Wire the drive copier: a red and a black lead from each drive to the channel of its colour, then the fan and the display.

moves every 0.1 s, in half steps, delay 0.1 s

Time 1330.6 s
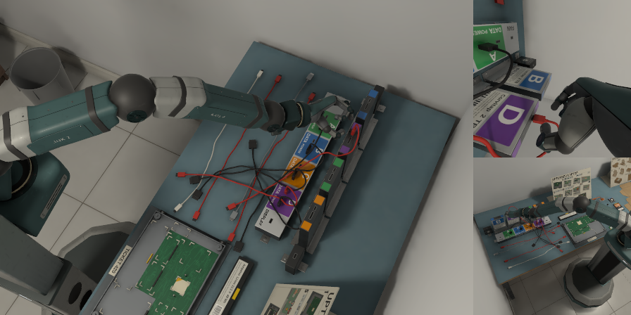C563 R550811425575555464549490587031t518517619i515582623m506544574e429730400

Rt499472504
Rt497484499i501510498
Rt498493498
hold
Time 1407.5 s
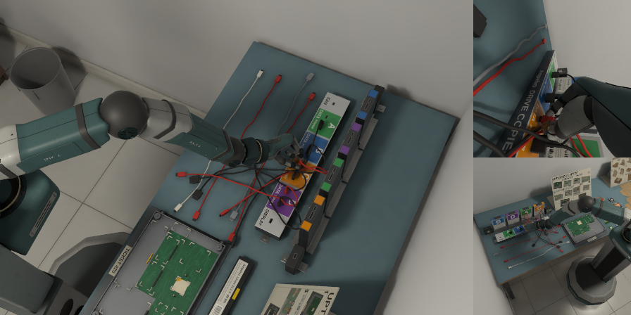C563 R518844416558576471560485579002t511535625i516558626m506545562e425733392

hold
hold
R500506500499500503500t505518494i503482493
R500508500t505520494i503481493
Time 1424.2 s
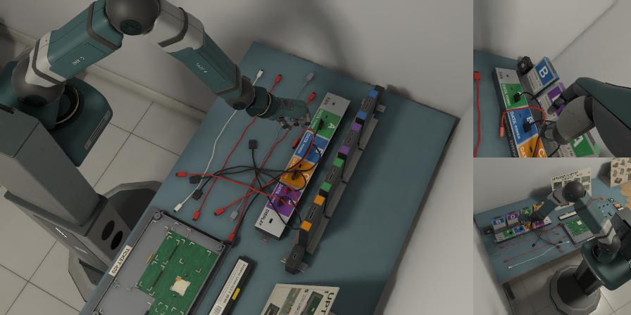C563 R520816435514599494599486509013t515527624i515566625m506544574e442692434

B560499490
B553500492
B546500494
B539500493
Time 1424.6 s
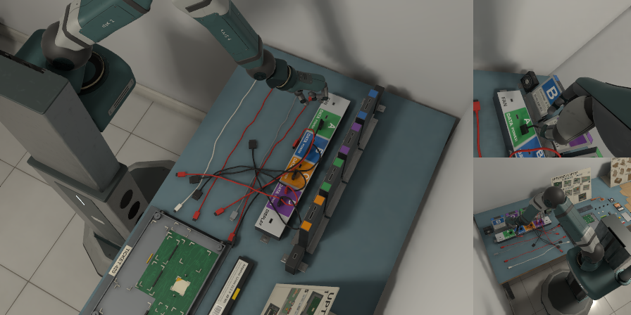C563 R532816453514599494599487506013t515527624i515566625m506544574e453692453

B531500493
B521500496
B511500498
hold
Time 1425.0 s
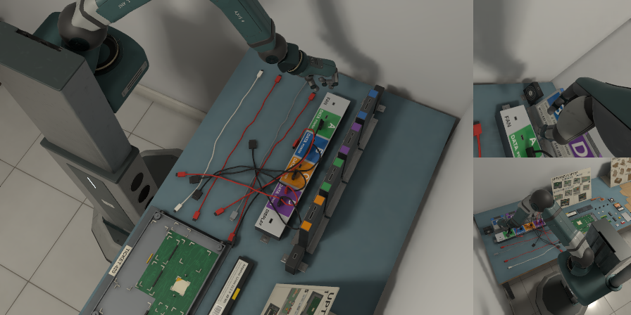C563 R537816461514599494599487504013t515527624i515566625m506544574e457692461

hold
hold
hold
hold
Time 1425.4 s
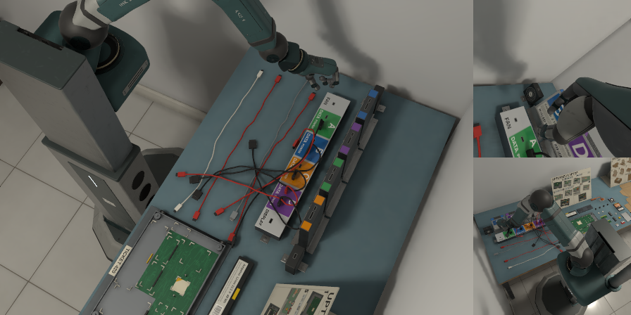C563 R537816461514599494599486504013t515527624i515566625m506544574e457692461

hold
R488500484508512501500
R477500467515524503500
R472498461519528505500
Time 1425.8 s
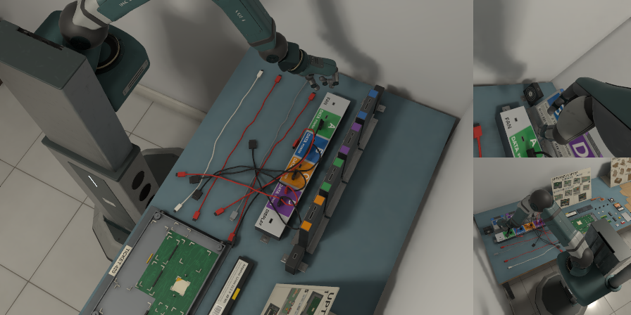C563 R536816459513599497599487498013t515527624i515567625m506544574e457691459

R472500461519528505500
R470500462518528504500
R470500462518530504500
R470498462518530504500
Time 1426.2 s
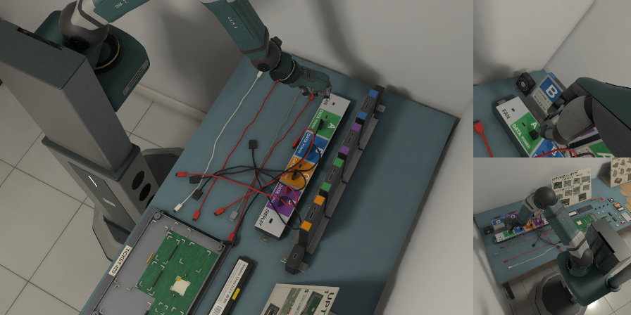C563 R529816452511599508597492476013t515527624i515567625m506544574e454688455

R470500462518528504500
R471500467515526503500
R476498473514524502500
R486498483508514501500
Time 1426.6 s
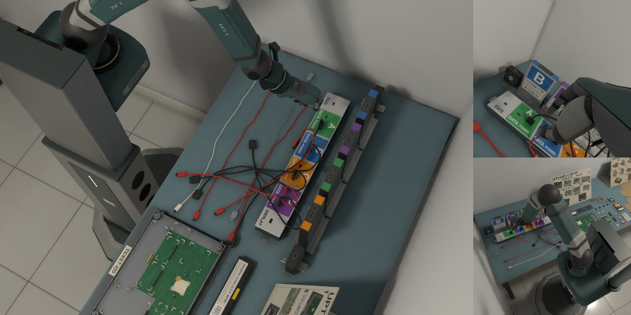C563 R523816445511598519590498456013t515527624i515567625m506544574e452686451

R494500492
hold
hold
R498506504491488502500
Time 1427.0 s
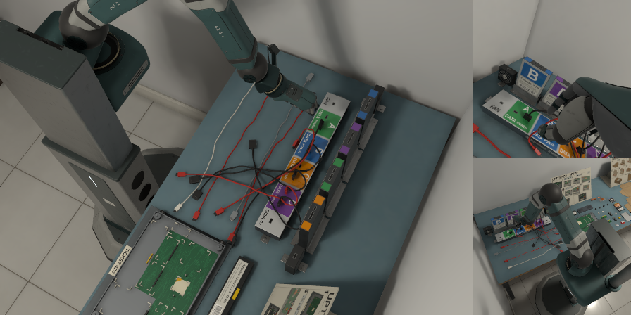C563 R522816444512597521588499452013t515527624i515567625m506544574e452686451

R496514511483476501500
R494518515479470499500
R494516515478470497500
R496516514478470497500
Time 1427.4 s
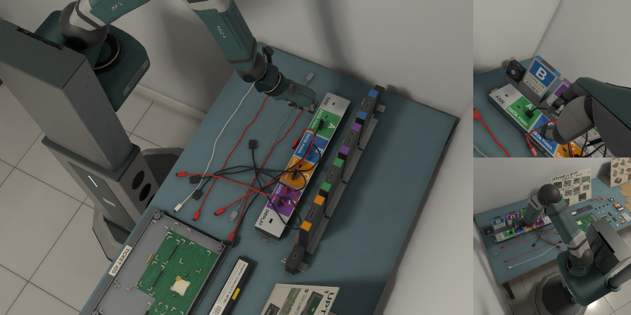C563 R521819446509599508595493471013t515527624i515567625m506544574e454688452

R496516514479472499500
R494516515477472500500
R494514512477472500500
R494514512478472497500
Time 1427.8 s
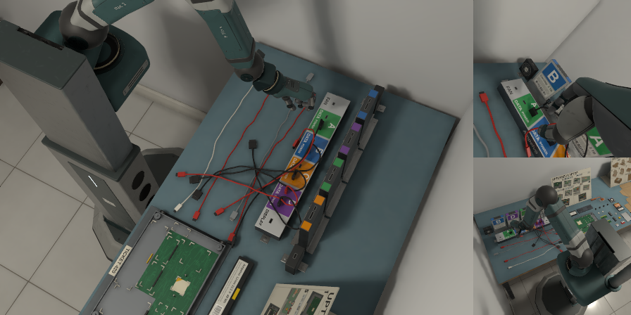C563 R520822448509599493599490493013t515527624i515567625m506544574e456690454

R494514512478472497500
R494514512476472499500
R494512512476472499500
R496512511478472497500
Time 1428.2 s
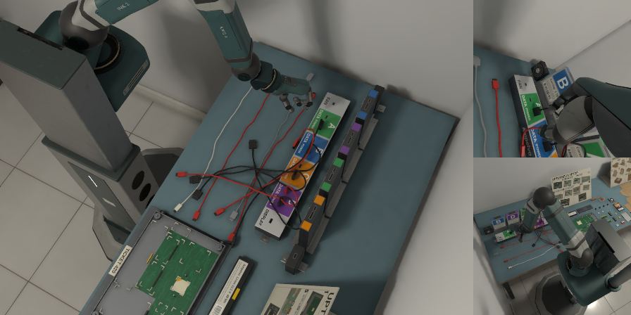C563 R519825449514597478598489516013t515527624i515567625m506544574e458692456

R496512511478474497500
R494510512476474499500
R496510511475472497500
R496510511475474497500
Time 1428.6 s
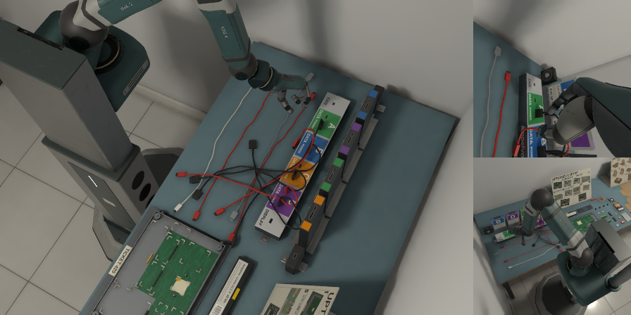C563 R518827451522591465593492537013t515527624i515567625m506544574e460695457

R496510511476474496500
R497510510475474497500
R499514506475476497500
R506526495478480497500
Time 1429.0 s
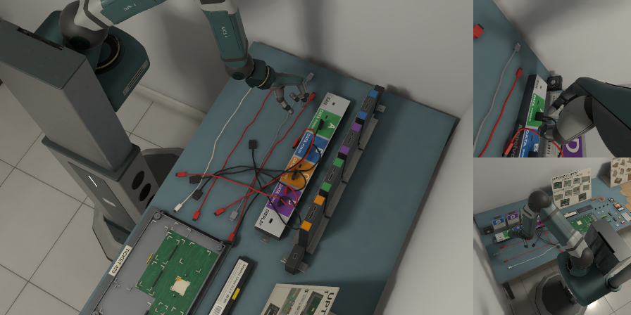C563 R518829452531583454584499555013t515527624i515567625m506544574e462698459

R512536486480484498500
R515540478486492498500
R514536479
R507522487497502500500
